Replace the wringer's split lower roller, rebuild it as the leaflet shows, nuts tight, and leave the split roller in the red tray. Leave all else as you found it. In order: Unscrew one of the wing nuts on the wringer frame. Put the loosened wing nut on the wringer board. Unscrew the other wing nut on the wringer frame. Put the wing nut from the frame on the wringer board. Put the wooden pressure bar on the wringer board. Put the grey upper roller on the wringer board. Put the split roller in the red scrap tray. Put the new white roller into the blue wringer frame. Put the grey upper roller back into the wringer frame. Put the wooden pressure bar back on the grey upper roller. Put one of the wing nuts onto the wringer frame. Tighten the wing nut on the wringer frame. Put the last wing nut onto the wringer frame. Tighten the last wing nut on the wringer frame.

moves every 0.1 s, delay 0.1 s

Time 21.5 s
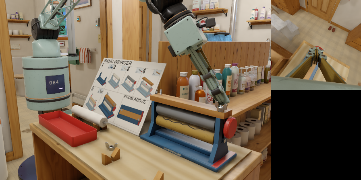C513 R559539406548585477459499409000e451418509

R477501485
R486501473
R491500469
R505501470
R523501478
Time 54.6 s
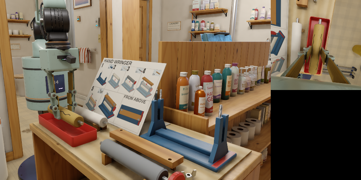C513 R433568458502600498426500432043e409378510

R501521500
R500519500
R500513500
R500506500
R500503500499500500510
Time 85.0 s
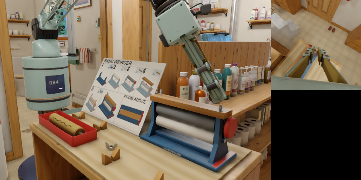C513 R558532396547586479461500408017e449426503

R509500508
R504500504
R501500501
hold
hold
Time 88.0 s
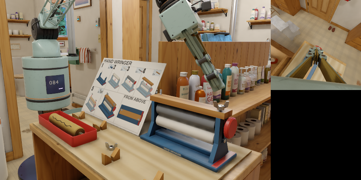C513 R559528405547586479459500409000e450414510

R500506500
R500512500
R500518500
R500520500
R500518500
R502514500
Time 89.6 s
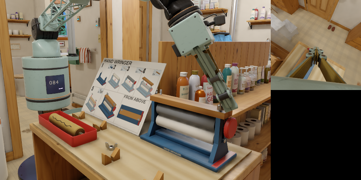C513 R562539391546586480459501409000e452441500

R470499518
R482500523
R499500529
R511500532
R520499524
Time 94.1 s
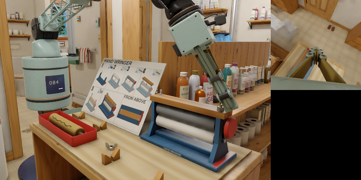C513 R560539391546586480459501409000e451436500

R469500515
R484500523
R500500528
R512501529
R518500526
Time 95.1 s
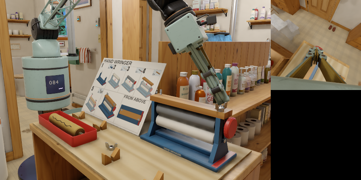C513 R565539403546586479459500409000e455430506

R505501492
R502501495
hold
hold
R500501498
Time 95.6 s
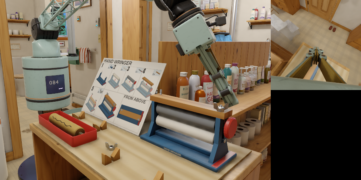C513 R567539400547586479459500409000e456433505

R500500498
R500496498
R499490498
R495482497
R489478495500501500537
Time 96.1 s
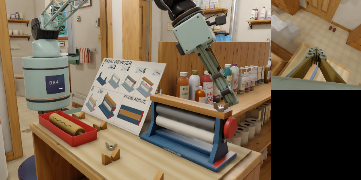C513 R567537400547586479459500409000e455431506

R484484494500502500500
R484495495500502500500
R489502497
R494502498500501501500
hold
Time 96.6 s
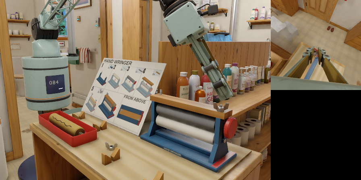C513 R560532398547585478457500410032e451424505

hold
hold
hold
R500501500500502500500
R500504500500504500500
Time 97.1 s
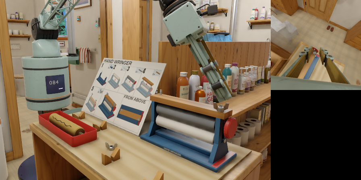C513 R560532398546586477455500410037e451425506

R500508501500506500500
R500513500500506500500
R500515500500504500500
R500513500
R500509500
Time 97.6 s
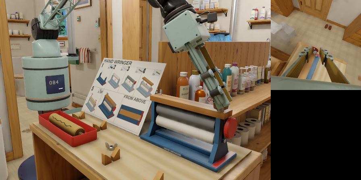C513 R560538398544586474449500414037e453426506

R500504500500501500471
R500502500
hold
hold
hold
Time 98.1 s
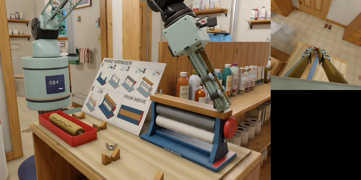C513 R560539398544586474448500414017e453426506

R499500499
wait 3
R499500499500507500500
R499500499500514500500
R499500499500517500500
R499500499500517500500
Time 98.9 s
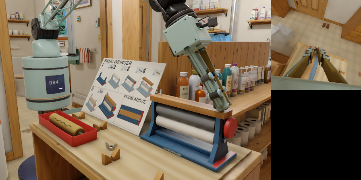C513 R560539398540586467438499422017e456423510

R500500499501517499500
R500500499501517499500
R499500499502517498500
R499500499501518498500
R499500499501519498500
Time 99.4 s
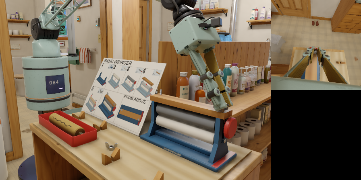C513 R560539398528586457417498444017e462424515

R499500499501519498500
R499500499501518498500
R499500499501518497500
R499500499500516498500
R499500499500513498500
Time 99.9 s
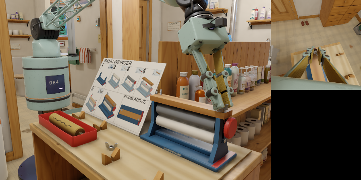C513 R561539398514586451405498470018e468431518

hold
R498500498501505498500
hold
hold
R498500499500503499521
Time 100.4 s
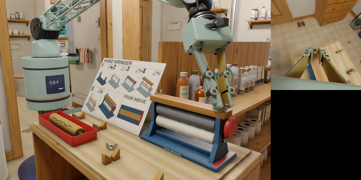C513 R561539398511586450403499476018e469432518

hold
R499499499
hold
R499495503
R497491508
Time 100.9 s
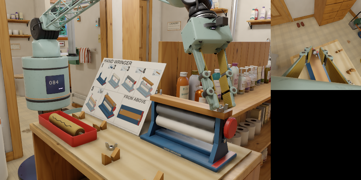C513 R560539397511586450402500478040e469432518

R488484511501498501500
R477483511503495502500
R460491507506491504500
R449501504508488505497
R444511503509487506500
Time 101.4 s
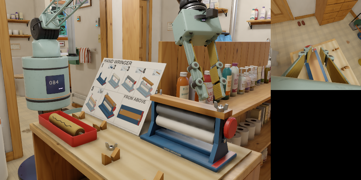C513 R548533402512588453405497470040e460413519

R445515504510488506500
R450518507510487506500
R454523508511486507500
R456527511511485507500
R455532513511485507500
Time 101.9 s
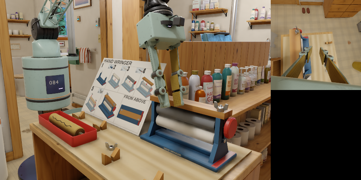C513 R523542406513594469415494448037e446406512

R454534515510485507500
R454534514510486507500
R455534514510486507500
R455534514510486507500
R458532514510486507500
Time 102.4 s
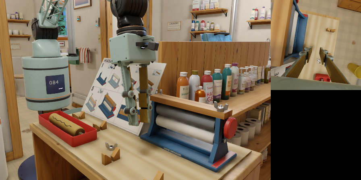C513 R500559413508599486432495427037e438408504

R460529513509487506500
R469524510507490505500
R477517508505493504500
R486510504504496503500
R492506503502498502500
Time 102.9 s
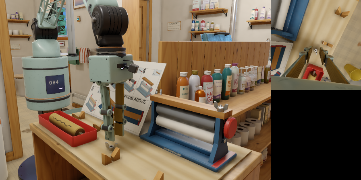C513 R483571419502600498447500415037e434413499

R497502501501499502500
hold
hold
hold
R500504500500501500500
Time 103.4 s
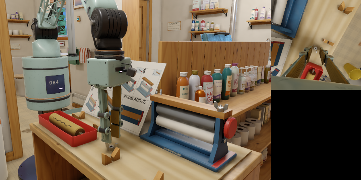C513 R482572419500600500448500415037e434414499

R500509500
R500515499500501500500
R500517499500501500500
R500515499
R500511500
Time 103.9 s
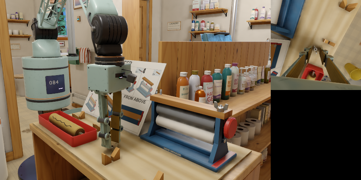C513 R482577419499600500447500415037e435418497

R500506500
R500503500500500499471
R500501500
R500501501
hold
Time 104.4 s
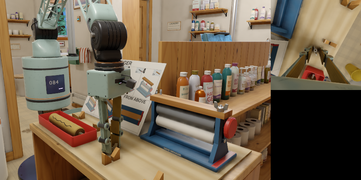C513 R482580419500600500446501416030e435420496

hold
hold
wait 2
R500494500
R501487500
R503474502500499500500
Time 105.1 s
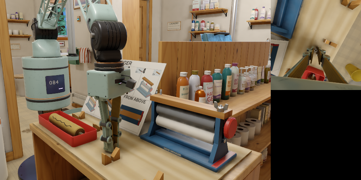C513 R482580419500600500446501416017e435420496

R507466504500497501500
R515459510500493501500
R522458515500489501500
R526458517501486501500
R527457518501486501500
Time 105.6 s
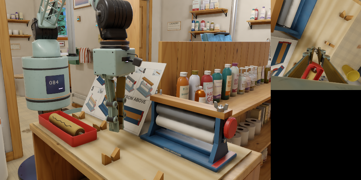C513 R489560424500600499457499410017e437405505

R528458518501486500500
R528459518501486500500
R530462519501484500500
R531468521501483500500
R535475525501485500500
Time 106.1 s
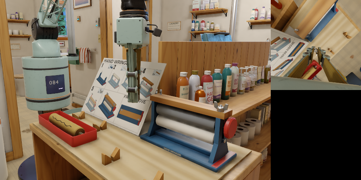C513 R504540433500600499483499402017e442396516

R538481528501487500500
R537490527501489500500
R532496523501490500500
R523500517501493499500
R516501512501495499500
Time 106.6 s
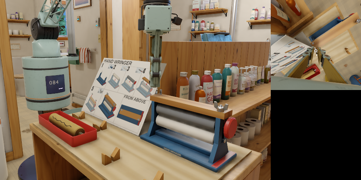C513 R522533446499600500504500400017e451396524

R508501506
R504501503500499499500
hold
hold
hold
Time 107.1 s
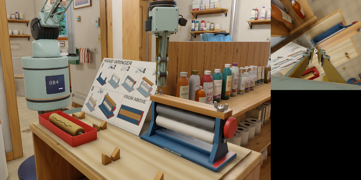C513 R525533448500600500508500400017e452396525

hold
R501503500
R501507499
R501510499
R500511500
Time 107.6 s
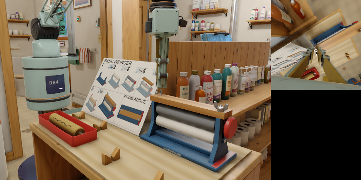C513 R525535448500600500508500400017e453397524

R500510500
R500510499
R500507499
R500503499
hold
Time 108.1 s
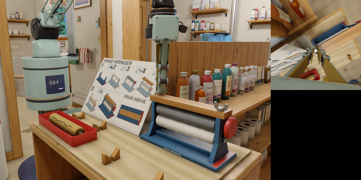C513 R526539448500600501507501400017e454399523

hold
R500500499500500500516
hold
hold
R500499499
R500495500
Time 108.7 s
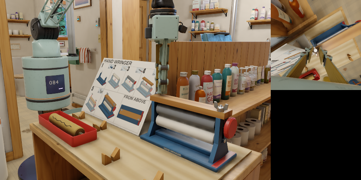C513 R525539448500600501507501400033e454399523

R499489501
R496481505
R493477509500500500467
R491481513
R490489514
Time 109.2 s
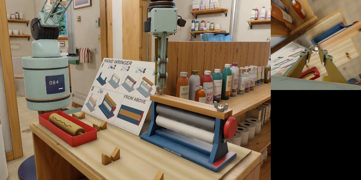C513 R523531450501600500507500400033e450391527

R493497510
R496498505
R499500502
hold
R500500500
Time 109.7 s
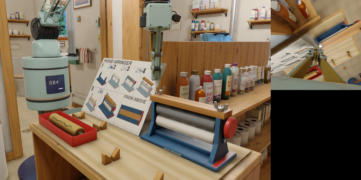C513 R521530454501600500507500400000e449388529

hold
R500501500
R500505500
R500510500
R499514500
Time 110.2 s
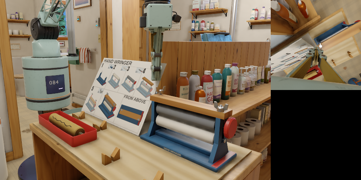C513 R521530454500600500507500400000e449388528

R500515500
R500513500
R502510500
R509507502
R519504502
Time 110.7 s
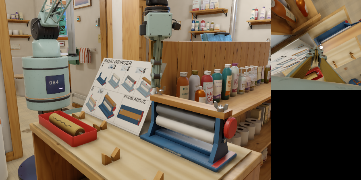C513 R521537454500600501507501400000e452393527

R526502501
R527501496
R519500483
R510502471
R500501468
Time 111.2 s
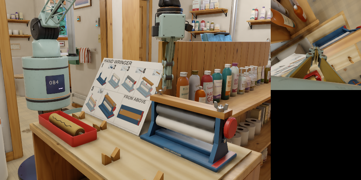C513 R533538451499600501507501400000e458403524

R491501472
R477500483
R466500492
R465499501
R473499509
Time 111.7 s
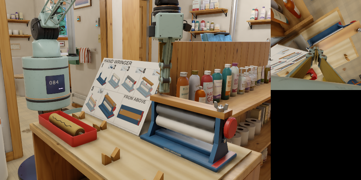C513 R523538441501600501507501400000e451400520

R484501523
R493500532
R504499531
R516499521
R529500511
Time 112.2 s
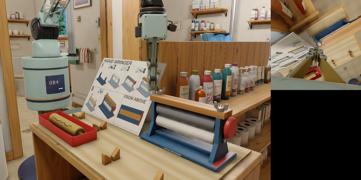C513 R519538453501600499507499400000e450391527

R536500505
R533501495
R521501483
R509501471
R503501466
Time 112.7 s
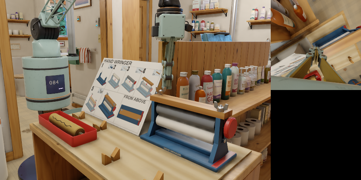C513 R532538451499600501507501400000e458403524

R490501472
R477501483
R468499493
R465499498
R473499511
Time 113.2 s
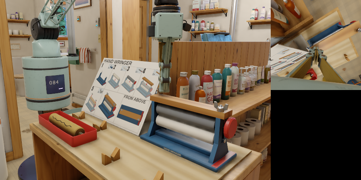C513 R525538441500600501507501400000e453403520

R485500524
R496500530
R502500531500499502500
R517499522
R530500512
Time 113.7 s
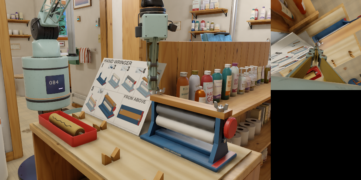C513 R518538453501600499508499400000e450391527

R535500502
R532500496
R522500482
R511502470
R501501467
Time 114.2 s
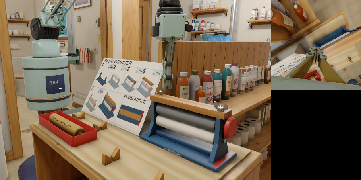C513 R532538451499600500508500400000e458403524

R491501473
R477500483
R466500491
R465499500
R473499509
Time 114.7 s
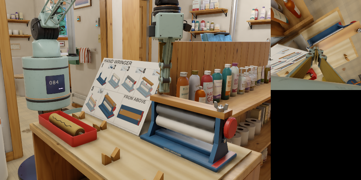C513 R523538441500600500508500400000e451400520

R485500523
R494500532
R505499531
R516499522
R528500512
